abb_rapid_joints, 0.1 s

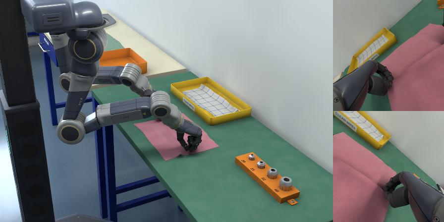R joints 29 -10 -2 113 16 -69 -27, 391 -293 14, 1 -1 -100, 100 -2 2, 0, tips 16 44 121, 23 55 124, 6 54 123, -10 40 58, -21 40 52. L joints -28 12 -29 93 -25 -81 55, 395 -64 14, 2 -1 -100, -100 2 -2, 0, tips 17 -47 120, 24 -56 125, 6 -53 122, -10 -40 58, -21 -41 53. Torso joints 654. Base. Camera -265 -1406 858, 40 78 -48, 89 -45 2
T_ROB_R: MoveAbsJ [28.6,-10.0,-2.3,113.0,15.6,-68.6,-26.5], vmax, fine, tool0;
T_ROB_R: g_MoveTo 0.0;
T_ROB_R: Set_thumb [16.2,44.5,120.7];
T_ROB_R: Set_index [23.1,54.7,124.2];
T_ROB_R: Set_middle [5.9,53.8,123.1];
T_ROB_R: Set_ring [-9.5,40.2,58.2];
T_ROB_R: Set_little [-21.1,39.6,52.5];
T_ROB_L: MoveAbsJ [-28.0,12.1,-28.7,93.3,-25.3,-81.5,54.8], vmax, fine, tool0;
T_ROB_L: g_MoveTo 0.0;
T_ROB_L: Set_thumb [17.2,-47.5,119.7];
T_ROB_L: Set_index [23.8,-55.6,124.8];
T_ROB_L: Set_middle [6.0,-52.7,122.2];
T_ROB_L: Set_ring [-9.8,-40.3,58.0];
T_ROB_L: Set_little [-21.5,-40.8,52.7];
Set_torso [653.6];
Set_base [0.0,0.0,0.0];

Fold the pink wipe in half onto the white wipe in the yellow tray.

T_ROB_R: MoveAbsJ [28.6,-10.0,-2.3,112.4,15.5,-68.5,-26.6], vmax, fine, tool0;
T_ROB_R: Set_thumb [16.5,51.0,118.8];
T_ROB_R: Set_index [22.0,47.6,122.5];
T_ROB_R: Set_middle [6.0,48.8,122.3];
T_ROB_R: Set_ring [-10.5,41.4,56.9];
T_ROB_R: Set_little [-20.9,40.0,51.9];
T_ROB_L: MoveAbsJ [-28.1,12.1,-28.8,92.3,-24.8,-81.2,55.0], vmax, fine, tool0;
T_ROB_L: Set_thumb [17.1,-51.4,118.8];
T_ROB_L: Set_index [21.7,-47.6,121.9];
T_ROB_L: Set_middle [5.9,-50.2,121.7];
T_ROB_L: Set_ring [-9.8,-41.6,56.7];
T_ROB_L: Set_little [-21.4,-41.6,51.6];
Set_torso [652.7];
Set_base [0.0,-0.2,0.0];
